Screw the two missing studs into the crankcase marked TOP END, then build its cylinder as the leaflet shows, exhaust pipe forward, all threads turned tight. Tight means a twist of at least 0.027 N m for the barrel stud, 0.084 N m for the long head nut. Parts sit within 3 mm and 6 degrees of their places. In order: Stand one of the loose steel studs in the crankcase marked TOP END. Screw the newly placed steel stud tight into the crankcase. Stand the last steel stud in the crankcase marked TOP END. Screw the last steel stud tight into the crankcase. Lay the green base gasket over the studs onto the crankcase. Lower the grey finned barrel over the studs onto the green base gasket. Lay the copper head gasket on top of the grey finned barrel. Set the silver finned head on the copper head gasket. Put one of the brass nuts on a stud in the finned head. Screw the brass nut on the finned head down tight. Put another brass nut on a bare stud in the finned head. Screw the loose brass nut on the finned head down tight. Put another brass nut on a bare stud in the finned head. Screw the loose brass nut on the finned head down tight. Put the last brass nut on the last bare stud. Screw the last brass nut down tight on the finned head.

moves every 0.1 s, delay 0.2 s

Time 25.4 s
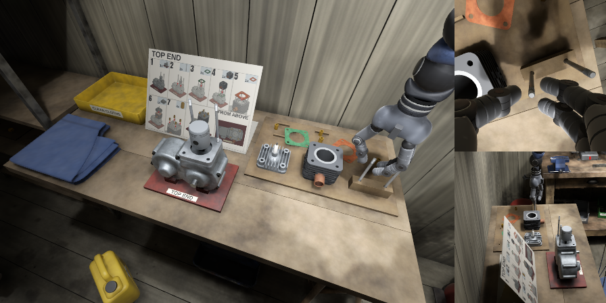C548 R598616347500600500573500431022t500477677i515522678m485522679e671491275

Rt500505500
R499498499t500505500i500495500m500494499
Rt500505500i500495500m500494499
Rt500505500i500495500m500494500
Rt500505500i500495500m500495500
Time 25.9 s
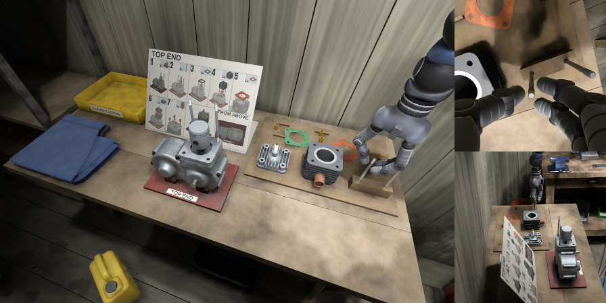C548 R598616347500600500573500431011t500482677i515517678m485516678e671491275

Rt500505500i500495500m500495500
Rt500505500i500495500m500496500
Rt500502499i500499499m500499499
Rt500505497i500495498m500497498
Rt500509495i500492496m500494497
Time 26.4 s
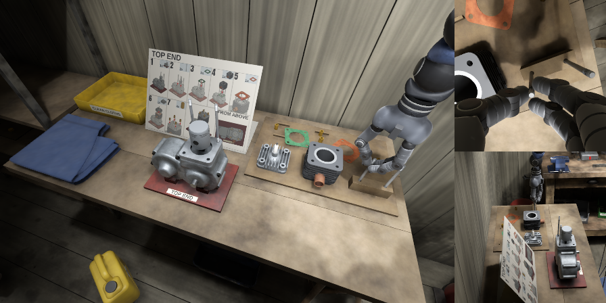C548 R598616347500600500573500431000t500489677i515511679m485508678e671491275

Rt500510495i500491496m500493497
Ri500490496
hold
R499496499
R499493499
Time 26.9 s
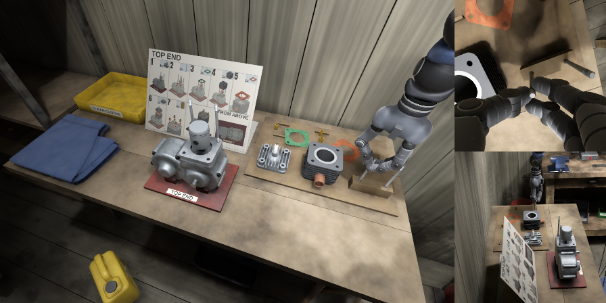C548 R598616347500600500573500431000t500491676i515511678m485504676e671491275

R498489499
R498484499
R498479500
R499477500e498491492
R499480499
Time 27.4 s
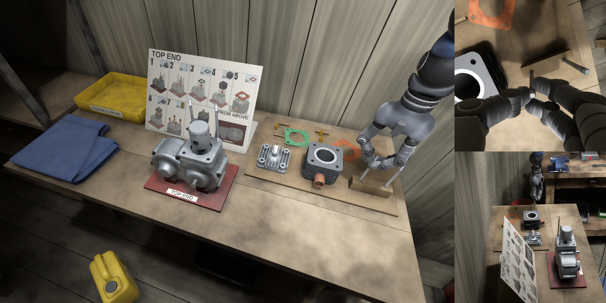C548 R598612346500600500573500431000t500491676i515511678m485504676e671490274

R499485499
R499491500
hold
hold
R498499499
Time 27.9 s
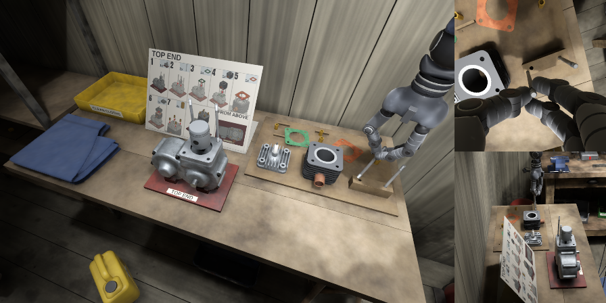C548 R598603347500600500573500431000t500491675i515511678m485504676e670486271

hold
R497497499
R492489499500497499500
R484479499500493499500
R473468500500487499500e485479505
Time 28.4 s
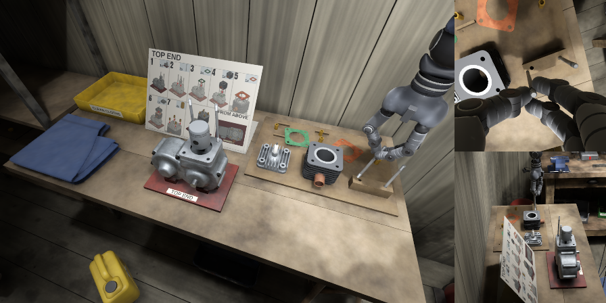C548 R598603347500600500573500431000t500491675i515511678m485504676e670486271

R464463500500482499500e479473508
R453464500500478499500e472470515
R445470500500476499500e468472521
R441474500500475499500e465474523
R440476500500475500500t500508497i500489495e463476523
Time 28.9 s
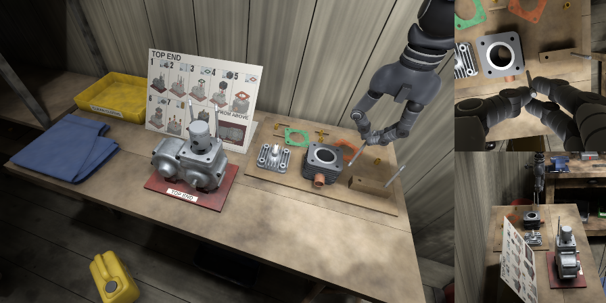C548 R583589347502600501588499452000t500491675i515511678m485504676e659473275

R440476500500476500500e462477521
R439475500500476500500e461477520
R440475500500476500500e460479518
R440475500500475500500e460480516
R440476500501475500500e459481515
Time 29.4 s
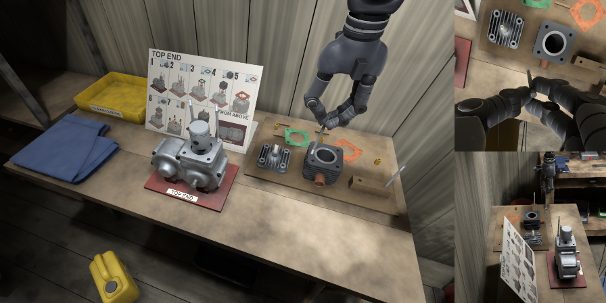C548 R553577347504600502600496494000t500491676i515511678m485504676e638458287

R439475500501475500500e459481513
R440475500501476500500e459482511
R441476500501476500500e459484509
R441476499501476500500e459485507
R440476500501476501500e458486505
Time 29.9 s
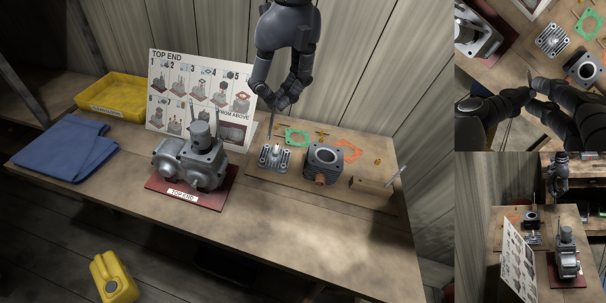C548 R522564347504600504592495538000t500491676i515511678m485504676e614446295

R440477500501475501500e458487504
R439480500501475501500e457488505
R439488499501475501500
R442497500502476500500
R458516500502481501500
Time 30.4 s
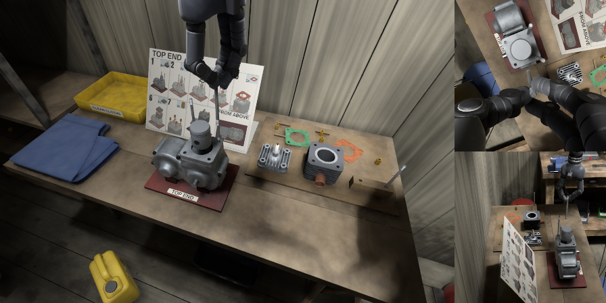C548 R491553347502600507567494574000t500491676i515511678m485504676e590438297

R478532500501487501500
R494538499500493501500
R500533499
R500523498
R499515498e500507507
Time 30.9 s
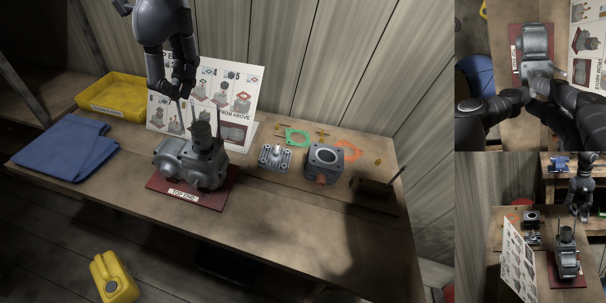C548 R474563348500600508541493591000t500491676i515511678m485504676e576441305

R498506499
hold
hold
hold
R499500499
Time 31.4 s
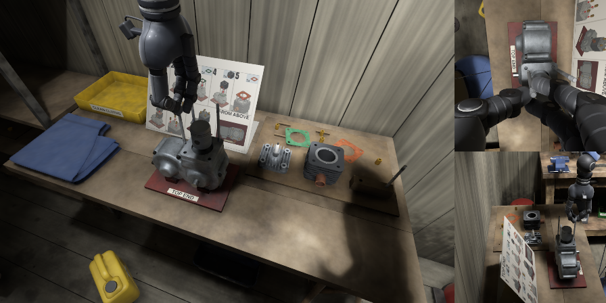C548 R474570347499600508541493591000t500491676i515511678m485504676e575443308

hold
hold
R499500499
hold
hold
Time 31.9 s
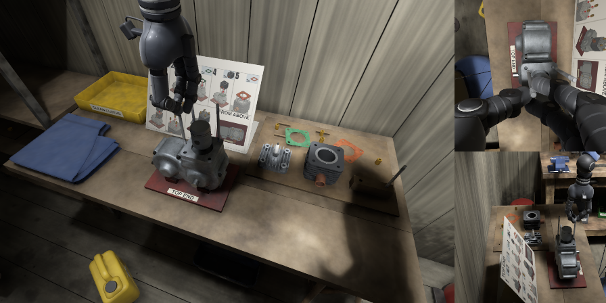C548 R474570347499600508541493591000t500491676i515511678m485504676e575443309

hold
R497504500500486500500
R496509500499474500500
R496512500499473500500
R498511500500479500500
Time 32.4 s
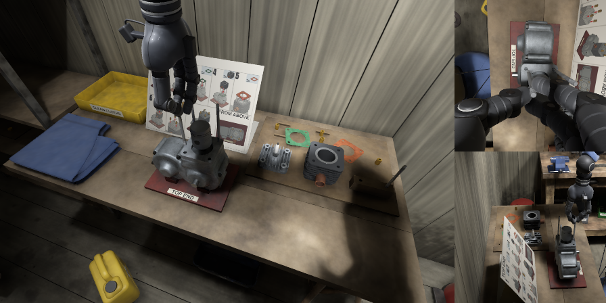C548 R474572348498600508530493595000t500491676i515511678m485504676e575443309

R499508499500487500500
R499505498500494500500
hold
R498500499501499500500
hold
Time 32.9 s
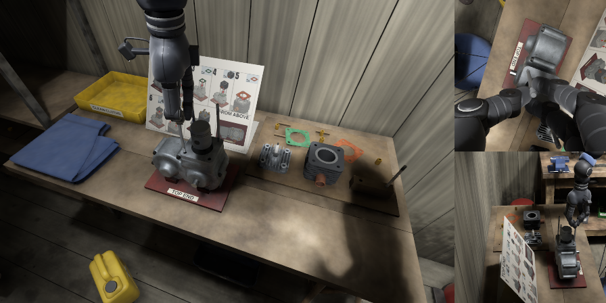C548 R473577347496600506503494600000t500491676i515511678m485504676e575445311

hold
hold
Rt500507497i500488494
R499498500
hold
hold
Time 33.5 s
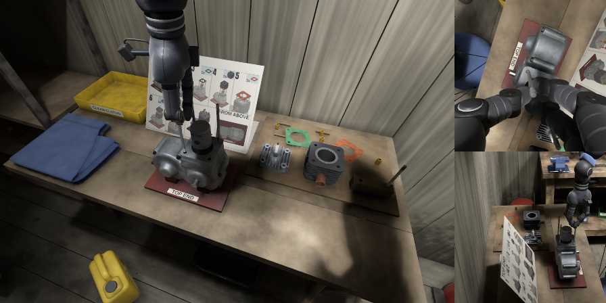C548 R473577348496600507502494600000t500491676i515511678m485504676e575445311

hold
R499499499498500499500
R499499499497500498500
hold
hold
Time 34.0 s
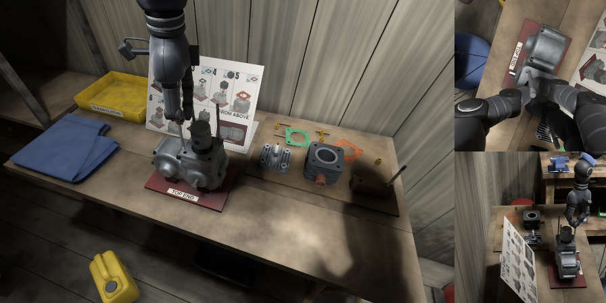C548 R473576348497600506502495600000t500491676i515511677m485504676e575445311

hold
R500499498
R500500498
R499502499
R499503499
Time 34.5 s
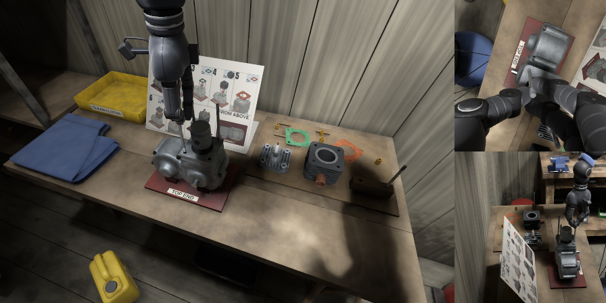C548 R474576347498600504502496600000t500491676i515511677m485504676e574445311

R499504499
R499503499
R498502499
hold
hold
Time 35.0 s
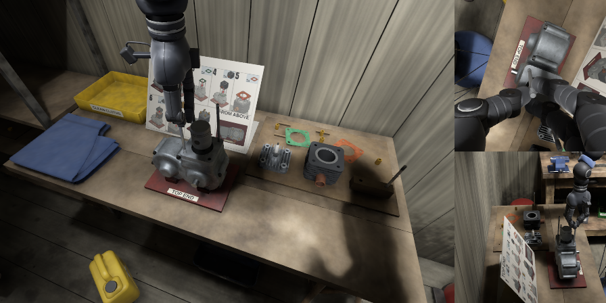C548 R474578347498600504502496600000t500491676i515510677m485504676e574446312

R499499497500520499500t500509496i500487494m500494497e498502504
R498499496499541499500t500514494i500483493m500491496
R497500495499551500500t500514493i500483492e498509511
R497500496500551500500
R497499496500551500500i500482492m500492496
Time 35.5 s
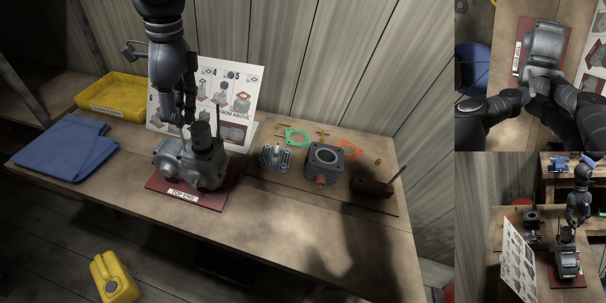C548 R473579347499600504529496596000t500491676i515511677m485503675e573447314

R496500497500550499500
R496500497500551499500
R496500498500553500500e496513513
R496500498500553500500e498514513
R496500499499554500500e498515514
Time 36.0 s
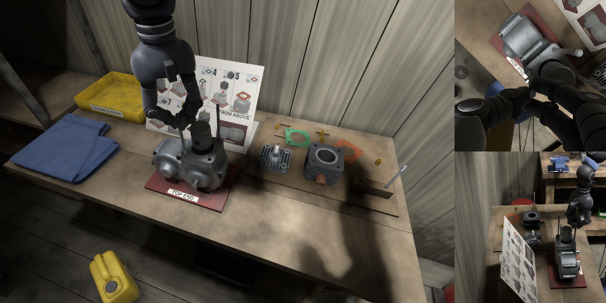C548 R472579346503600504593496535000t500491676i515510677m485502675e572453320

R496500500499553500500
R496499501499553500500
R497500501500553500500
R497500502500554500500e505518513
R498499502500554500500
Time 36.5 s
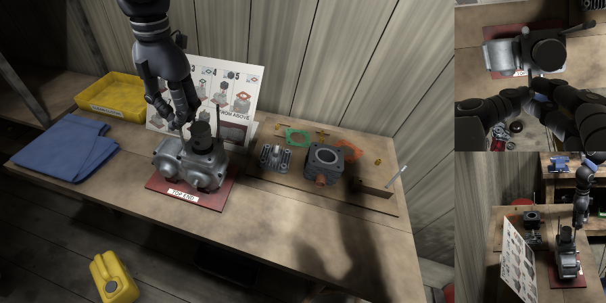C548 R470579346504600500583497445000t500491676i515509677m485502675e572460326

R499499502500553500500
R500500502500551500500e509517512
R501499502501551500500
R501499502501551500500
R502499502501551500500e509516509
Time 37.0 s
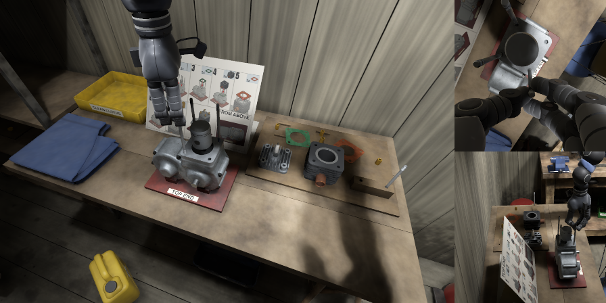C548 R469578348502600498504498400000t500491676i515509677m485502675e575469332

R502499501500549500500
R502499500500548500500e506512507
R503499500500548499500e504497498
R503499499501547499500e502491494
R503498498501547499500
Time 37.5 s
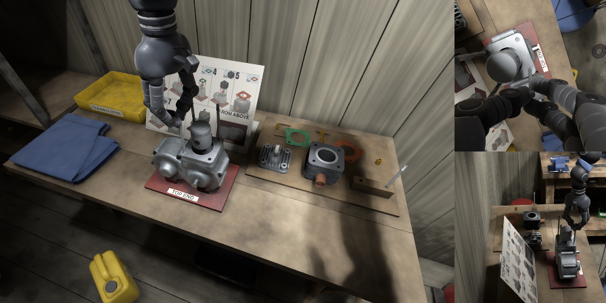C548 R470578349500600499424499435000t500491676i515510677m485502675e579476337

R503498498500546500500e505508504
R503499498500546500500e503498498
R502498497500547499500e500491494
R502498496500549499500
R502499497500550500500t500512495i500486493m500494497e504508504
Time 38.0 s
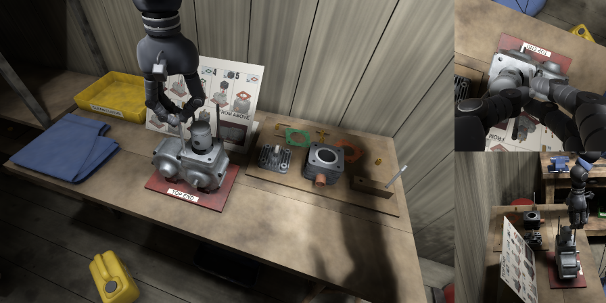C548 R472579349500600500401500513000t500491675i515510677m485502675e580474335

R502499496500550500500t500504498i500495498m500498499
R501498495500550500500t500499500i500501500m500501500
R500499497499538500500t500498500i500501500m500502500e502509506
R500499498500519500500t500497500i500502500m500503500
Rt500496500i500503500m500504500
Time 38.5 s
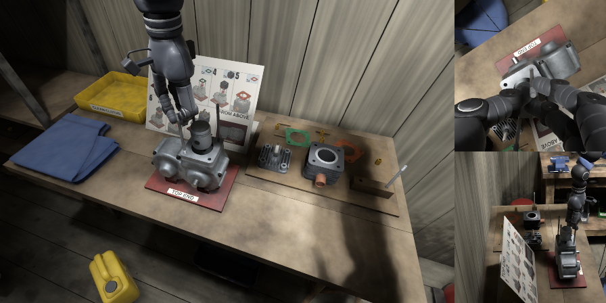C548 R473578348500600500447500585000t500491676i515512678m485503675e581477337

R499499499500500499500t500493500i500506499m500510501
Ri500506499m500511502
Rm500510502
R499500500500499500500t500498501i500500501
R498500500500484500500m500503501
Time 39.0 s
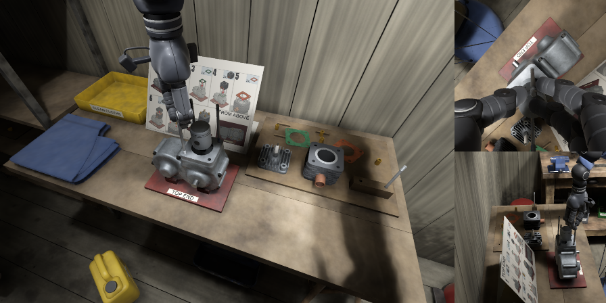C548 R473578348501600500462500593008t500484676i515518677m485511676e581477337

R498499501500464500500t500499501
R497499502500452500500e499491494
R496499502500450500500
R496499501500449500500
R496499501501450500500e497489493
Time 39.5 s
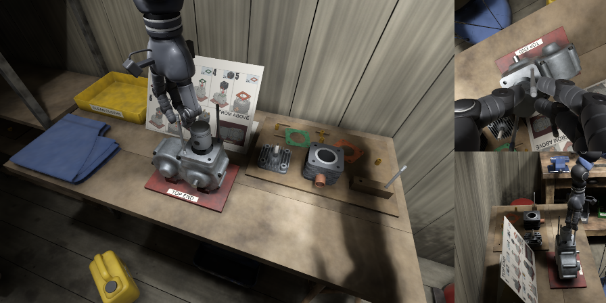C548 R473579349501600500428501569013t500481677i515518678m485517678e580475336

R496499501501450501500e497488492
R495498499500450500500e496488493
R496498499500449500500e495489493
R495499498500450500500e495489492
R496500498500450500500e495489492
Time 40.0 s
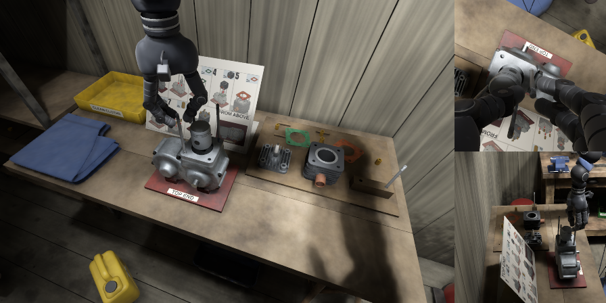C548 R472578350501600500401501485013t500481677i515518678m485517678e578469332

R496499497501449500500e495488492
R496499497501448500500e495488491
R497499497500448500500e495487490
R497499496500447500500
R497498496500447500500
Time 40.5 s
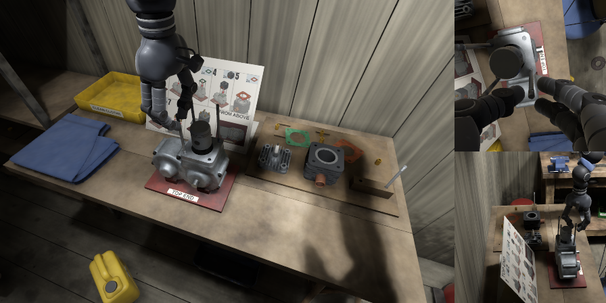C548 R470579349501600500452501412013t500481677i515518678m485517678e575462327

R498499496500447500500e496487489
R499499496500448500500e496486487
R500499496501447500500e497486487
R500499495500447500500e497487488
R501499496500447500500e497486487
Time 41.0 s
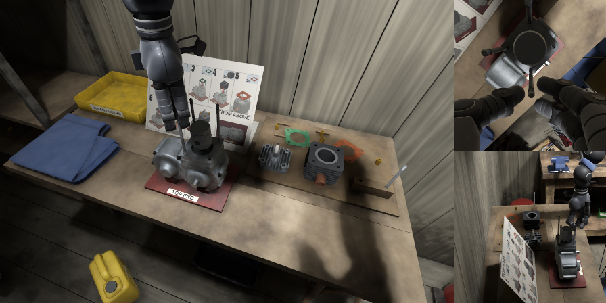C548 R470579347501600500544499410013t500481677i515518678m485517678e571454321

R501499497500448500500e497486486
R502499498500448500500
R502498498500448500500
R502499499500449501500e496488487
R502499499500449501500
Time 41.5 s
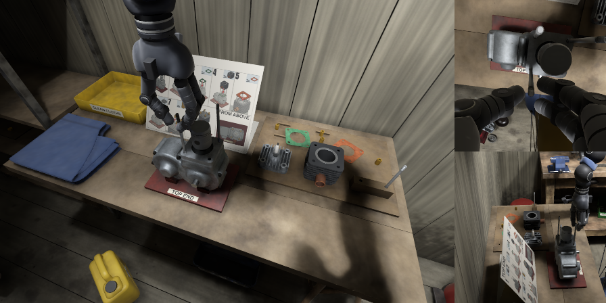C548 R471578346501600500599499483013t500481677i515518678m485517678e569446313

R502499499501449500500t500502500i500497500m500499501
R501499500501449500500t500506500i500494500m500496501
R501499501500450500500m500495500e491489486
R501499502500450500500t500506500i500494500m500494500
R500498502501450500500t500506499i500499499m500494499
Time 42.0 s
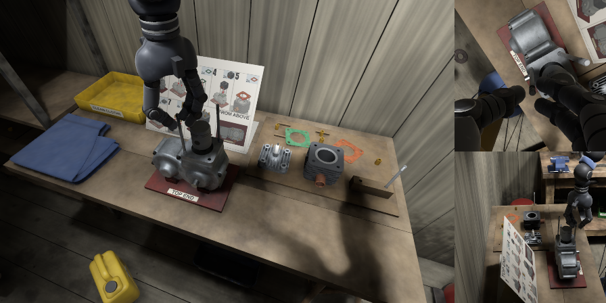C548 R473579346501600500573499568010t500483677i515516679m485516679e566440306

R500498502501454500500t500505500i500500499m500494500
R499499500500471500500t500502499i500495498m500498499
R499499500t500508496i500489496m500495497
Rt500514492i500484494m500490494
R499499499500500500500t500516491i500483493m500489494
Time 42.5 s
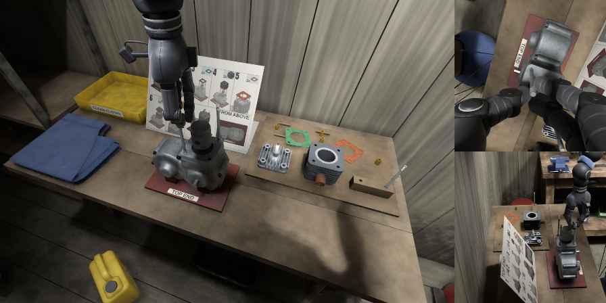C548 R474578347500600500504500600000t500490677i515514678m485508678e561435299

Rt500513493i500486494m500493497
Rt500507497i500490497m500499500
R499499499500505500500t500505498i500492497m500500501
R498499498500522500500e503504506
R498499497500540500500
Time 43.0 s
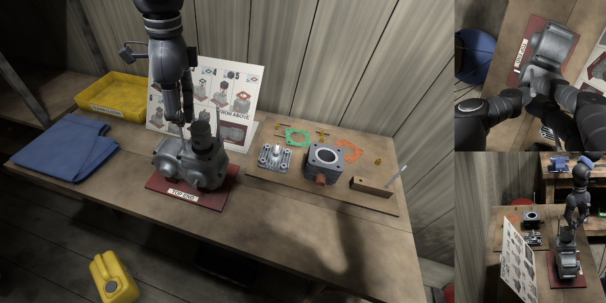C548 R473579347500600500502500600000t500492675i515512678m485504675e561435299

R497499496500548500500t500507497i500491497
R497499497499550500500t500509496i500489496m500497498
R497499497499551500500t500511495i500488496m500495498e508513516
R496500497500550500500t500513494i500487495m500494497
R496500498500550499500t500515492i500485493m500493496
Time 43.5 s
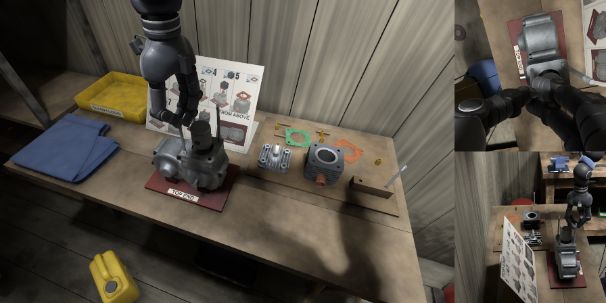C548 R473578346500600500563500578000t500491676i515511678m485505676e566439305

R496500498499551499500t500516491i500484493m500493496e505514516
R496500499499552500500e505514515
R497500499500552500500t500516492i500484493m500493497
R497499500500553500500
R497500501499553500500
